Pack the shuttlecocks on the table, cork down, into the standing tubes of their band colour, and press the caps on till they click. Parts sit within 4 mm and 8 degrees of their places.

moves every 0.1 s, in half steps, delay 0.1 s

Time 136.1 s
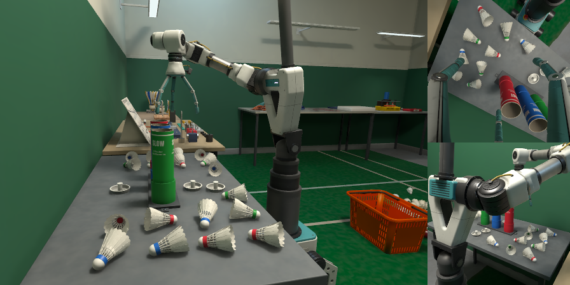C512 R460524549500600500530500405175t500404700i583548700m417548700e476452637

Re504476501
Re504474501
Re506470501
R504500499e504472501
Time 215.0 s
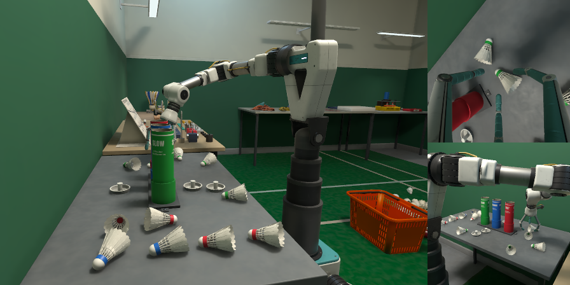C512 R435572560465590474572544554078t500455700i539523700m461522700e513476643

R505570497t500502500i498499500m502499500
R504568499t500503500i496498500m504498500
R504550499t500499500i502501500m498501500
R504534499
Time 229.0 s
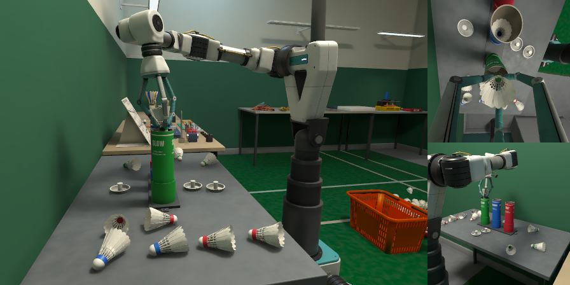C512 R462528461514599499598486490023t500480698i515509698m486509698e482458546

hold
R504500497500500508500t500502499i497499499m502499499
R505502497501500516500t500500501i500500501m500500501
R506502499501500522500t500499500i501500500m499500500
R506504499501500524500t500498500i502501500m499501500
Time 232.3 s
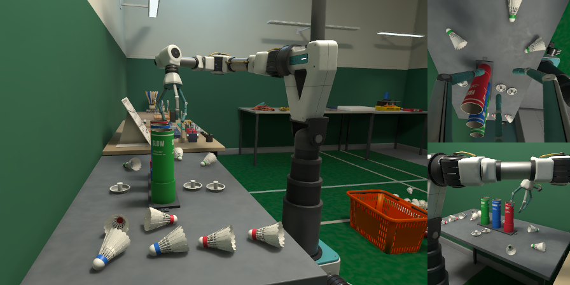C512 R458536555509596472598486483077t500455700i539522700m461522700e509467640

R496586628489504496500
R496588626489504496500
R497590623489504496500
R496594619489504496500
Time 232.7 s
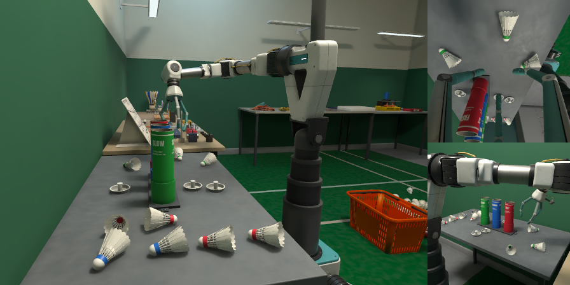C512 R458549574511593466597482483077t500455700i539522700m461522700e521472650

R497594611489504496500
R498594598491504496500
R498588578493502497500
R499578555494502499500
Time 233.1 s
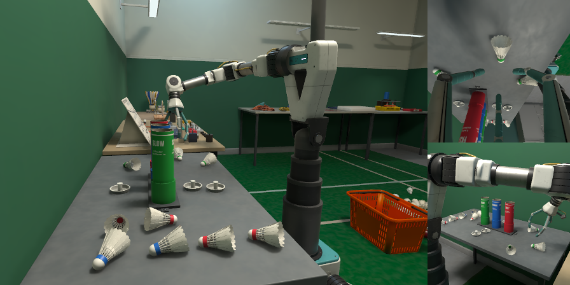C512 R457564591513591460596478482077t500455700i539522700m461522700e528475654

R501554533
hold
R503510504
hold
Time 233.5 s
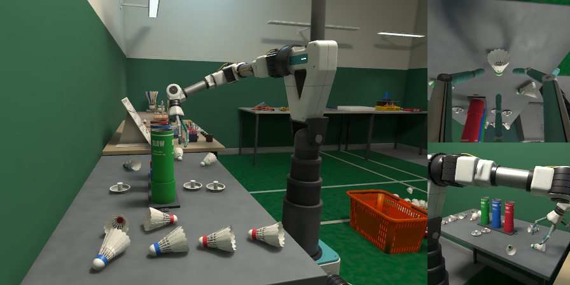C512 R457572596513590458596478482077t500455700i539522700m461522700e528477654

hold
hold
R504526499t500503500i497499500m503499500
R504552499t500504499i495498499m505497499
R504570499502502500500t500506499i492496499m508496499e479514486
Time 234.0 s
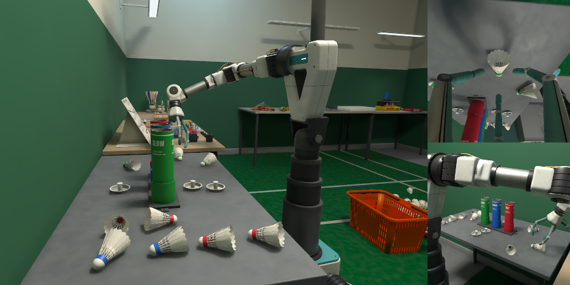C512 R457573596513590458596478482076t500455700i539522700m461522700e528477654

R502568500t500502500i498499500m502499500
R504550499t500499501i502501501m498501501
R504532499
R504516499t500499500i502501500m498501500
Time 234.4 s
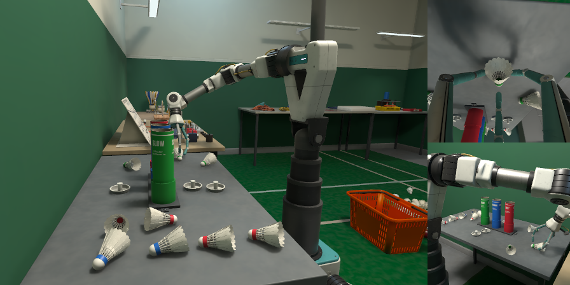C512 R457584596513590458596478481067t500459699i534520700m466520700e525479652

hold
hold
hold
hold
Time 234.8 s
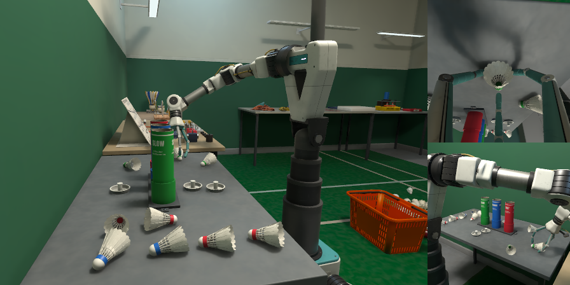C512 R457586596512590458596478481070t500458699i536521700m464521700e525480652

R502498498t500506500i495497500m505497500
Rt500511500i490494500m510494500
Rt500512500i490494500m511494500
Rt500512500i489494500m511494500
Rt500512500i489494500m511494500
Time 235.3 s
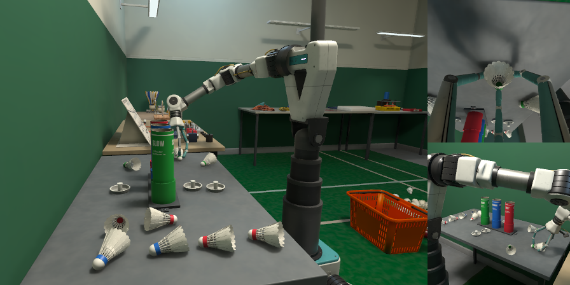C512 R457586596512590458596478481048t500470699i527516700m474515700e525480651

Rt500501500i499499500m502499500
Rt500501499i496497498m506496498
Rm506496497
R504490499t500505499i494496498m507496498
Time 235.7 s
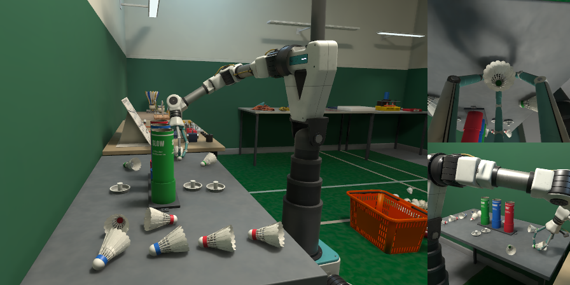C512 R457586596512590458596478481038t500475699i522513699m478513699e525480651

R504474497t500506499i494496499m508496499
R504448489m504498500
R503420477502500502500t500504499i495497499m504498499
R504396460507500503500t500502500i498499500m502499500
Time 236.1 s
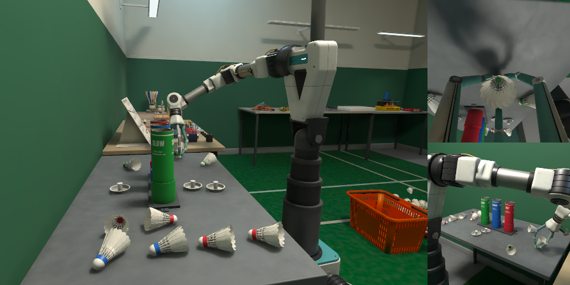C512 R457582596513590458596478481025t500480698i516509698m484509698e526479652

R506380440511500504500
R506374421513500503500t500502500
R507374407515500503500i497499500m502498500
R507378396515500503500
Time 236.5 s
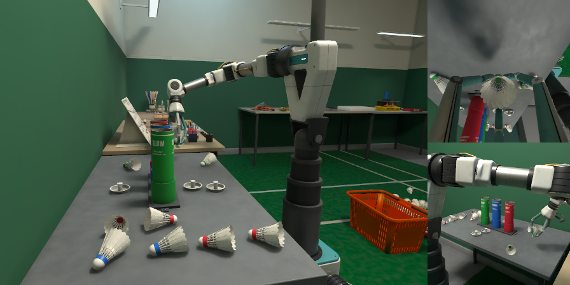C512 R457565587511592463596481480024t500481698i516509698m485509698e527476653

R508382390515498505500t500502500i497498499m503498499
R508386384515498505500t500503500m504498499e443470463
R508390382515500505500
R509394378515500505500
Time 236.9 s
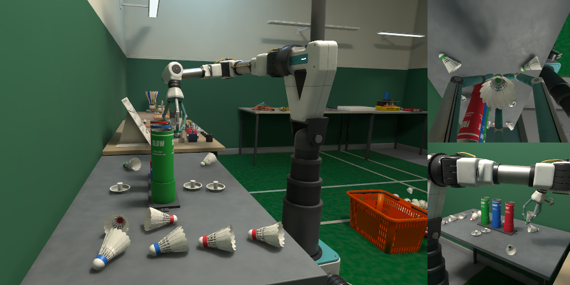C512 R458548571508595471597485479023t500481699i515509698m485509699e521472650

R511398375515500503500
R510402371515500503500
R509404369515500503500
R509406367515500505500e418448403
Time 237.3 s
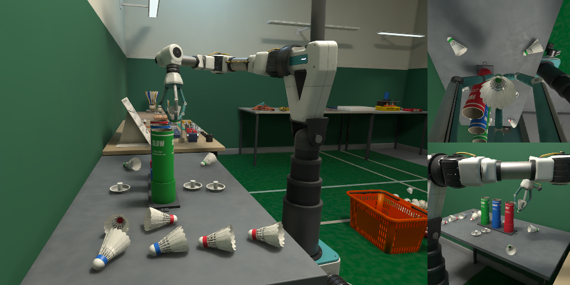C512 R459532552507597479597489477023t500482699i515509698m485509699e509466640

R511410367515500505500e423442394
R511414365515500505500e427440385
R512420361513500505500e433440373
R511426357513500505500
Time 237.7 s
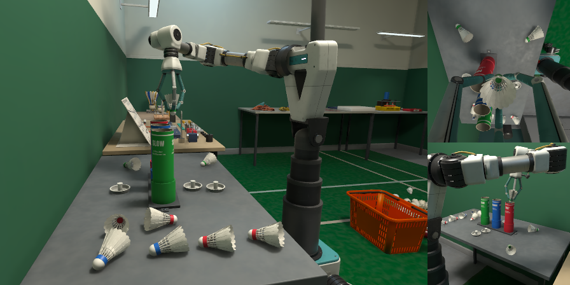C512 R459519533504599487597493477023t500482699i515509698m485509699e496458624

R511432355513500505500
R512440350515500505500
R511450348515500505500
R512468344515500505500
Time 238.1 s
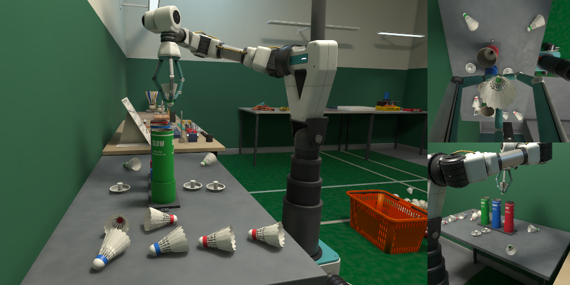C512 R460509511502600495597497476023t500482699i515509698m485509699e487449601

R512484342513500505500
R512506344514500507500
R511528347514500507500
R511548355514500507500
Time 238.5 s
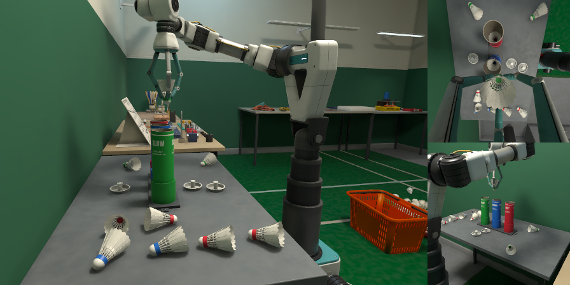C512 R461507487500600503597501476023t500482699i515509698m485509699e483443574

R511564365513500505500
R509574386513500505500
R508578412511500504500
R506574440507500505500
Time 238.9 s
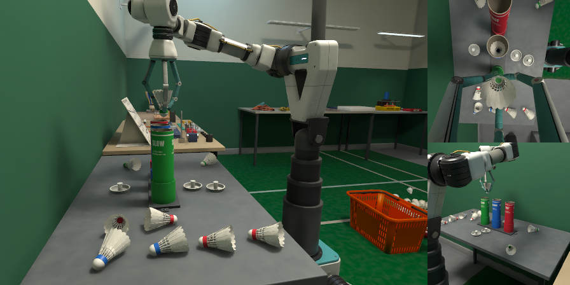C512 R461517468497599511597505476023t500482699i515509698m485509699e484446549

R505564464
R503548483
hold
R504512497
